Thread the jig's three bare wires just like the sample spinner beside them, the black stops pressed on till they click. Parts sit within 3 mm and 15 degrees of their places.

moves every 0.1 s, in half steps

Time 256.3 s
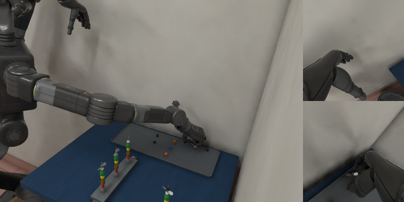C527 R560671477503597525600496503009t518530606i518564608m507543574r490540566l478539560e465605432 L428559521495599509455506411096t515512623i521394624m504394625r487393622l472396602e368524555

R501506498t500502500i500498499
R501514498499500498500t500504499i500495498m500500498r500501498l501500498
R500516500t500501500i500499500m499500500r500501500l501500500
R498510501t500502499i500497499m500500499r500500499l500500499
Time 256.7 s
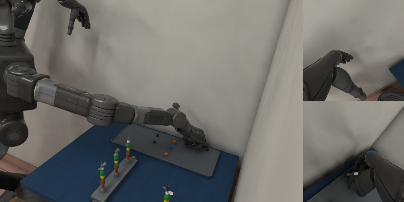C527 R561674477504597524600495503005t518532606i518561607m506543573r490541565l479539559e465607433 L428559522495599509455506411096t515512623i521394624m504394625r487393622l472396602e368524555

Rt500499501i500501501m500500501r500500501l500500501
hold
R496496499r500500501
hold
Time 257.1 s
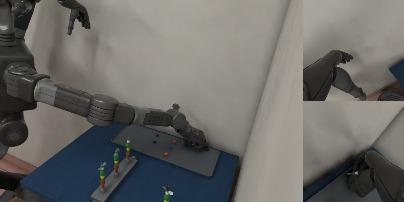C527 R561675477504597524600495503006t518532607i518562608m506543574r490540566l479539559e465607434 L428559522495599509455506411096t515512623i521394624m504394625r487393622l472396602e368524555

hold
Rt500505500i500495500
hold
Ri501495500
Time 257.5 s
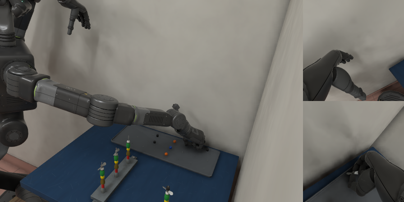C527 R561675477504597524600495503001t518535607i518559608m506543574r490540566l479539560e465607433 L428559522495599509455506411096t515512623i521394624m504394625r487393622l472396602e368524555

Ri501495500
Rt500501500i501495500
Rt500501500i500499500
Rt500499498i500499498r500500499
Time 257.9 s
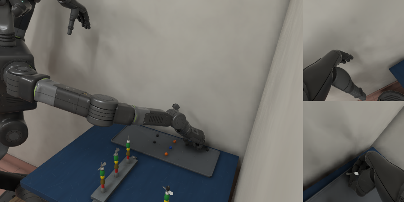C527 R561675477504597524600495503000t518536607i519555609m506543574r490540566l479539560e465607433 L428559522495599509455506411096t515512623i521394624m504394625r487393622l472396602e368524555

Rt500500498i500498498m500500497r500500497l500500498
Rt500502498i500496498
Rm500500497r500500497l501500497
Rm500500497r500500497
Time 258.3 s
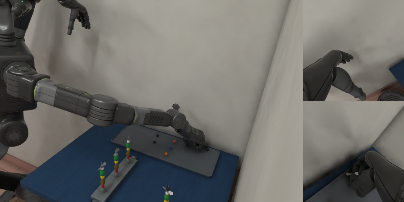C527 R561675477504597524600495503000t517536605i519555608m507543571r490540563l479539557e465607433 L428559522495599509455506411096t515512623i521394624m504394625r487393622l472396602e368524555

Rm500500497l501501498
R496492501r500501498l500501498
R496484501t500502500
R489472497500504500500
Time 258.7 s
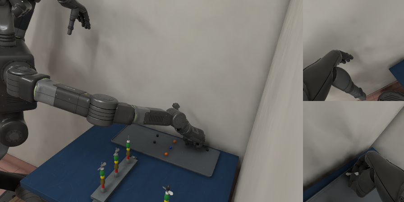C527 R561673477504597524600495503000t517536606i519554608m507543568r490541560l479540555e465607433 L428559522495599509455506411096t515512623i521394624m504394625r487393622l472396602e368524555

R474464491500508500500
R452456479500516500500i500498499
R428450467501524502500
R411448459501532502500
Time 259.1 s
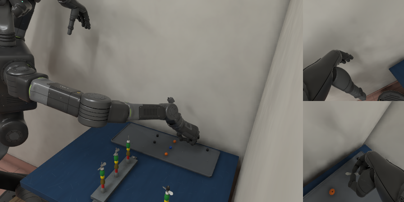C527 R551665472506597524599496491000t517536606i519554608m507543568r490541560l479540555e461601422 L428559521495599509455506411096t515512623i521394624m504394625r487393622l472396602e368524555

R404448457501534502500
R404448457501534502500i501497499
R404446457501534504500m500501499
R404446457501534504500t501503499
